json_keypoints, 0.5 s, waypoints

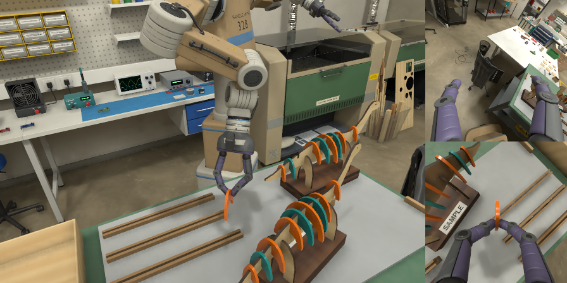R 207 -592 170, 1 -45 -89, -100 -4 1, 0, tips 0 -7 145, 0 9 146. L 425 292 438, 78 -35 -52, -12 -90 43, 126, tips 0 75 146, 0 -74 147. Base. Camera 381 -1117 619, -33 81 -49, 94 35 -6
{"right": {"points": [206.3, -538.0, 276.9, 217.1, -591.5, 169.6, 197.2, -592.3, 169.8], "thumb": [0.0, -6.7, 145.0], "index": [0.0, 9.2, 145.8]}, "left": {"points": [331.4, 334.3, 500.3, 416.0, 226.6, 468.9, 433.5, 357.6, 406.6], "thumb": [0.0, 74.6, 146.0], "index": [0.0, -74.1, 146.5]}, "base": [0.0, 0.0, 0.000]}

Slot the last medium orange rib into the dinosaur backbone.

{"right": {"points": [267.0, -402.4, 312.7, 304.3, -442.7, 205.5, 287.5, -454.4, 206.1], "thumb": [0.0, 15.4, 131.6], "index": [0.0, -24.5, 124.1]}, "left": {"points": [331.2, 334.9, 500.0, 415.8, 227.1, 468.9, 433.4, 358.1, 406.5]}}
